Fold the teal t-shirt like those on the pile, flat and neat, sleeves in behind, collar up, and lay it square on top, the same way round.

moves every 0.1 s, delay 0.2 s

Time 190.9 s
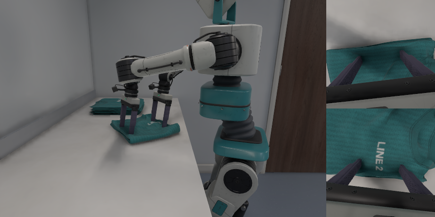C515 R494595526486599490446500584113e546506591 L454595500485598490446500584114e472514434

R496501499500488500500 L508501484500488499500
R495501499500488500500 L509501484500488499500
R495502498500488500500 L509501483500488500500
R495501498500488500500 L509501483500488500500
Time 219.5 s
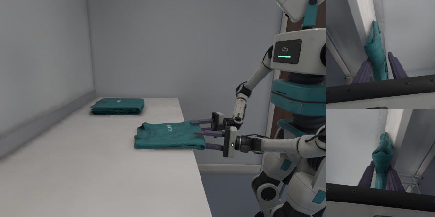C515 R537591506403500474500600500033e632559584 L537591469404500527500400500045e626558388

R500505500500500500492 L500505500500500500490
R500504500 L500505499
R500504500500500499492 L500504500500500500493
R500504500 L500504500
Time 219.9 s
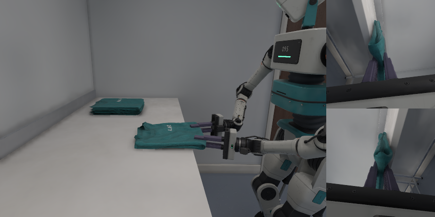C515 R537594506403500474499600500016e632559583 L537594469404500527500400500016e626559389

R500504500 L500504500
hold
hold
R499500500500500500495 L500500500500500500495
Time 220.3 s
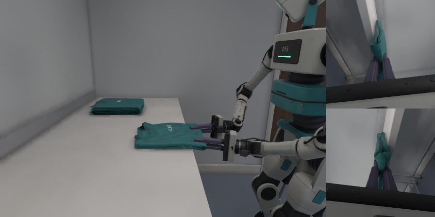C515 R537595506403500474500600500011e632560582 L537596469404500527500400500010e626560390

L500500500500500500495
hold
hold
hold
